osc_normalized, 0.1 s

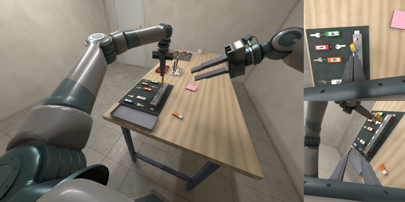R 601 84 266, -14 85 -51, 42 -42 -80, 40. L 761 317 145, 11 2 -99, 20 -98 0, 1. Camera 130 43 468, 66 38 -64, 50 -87 0

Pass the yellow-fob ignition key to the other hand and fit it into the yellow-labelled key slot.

[0.000, 0.000, 0.000, 0.000, 0.000, 0.000, 0.37, 0.012, -0.022, -0.032, 0.007, -0.081, -0.028, 1.00]
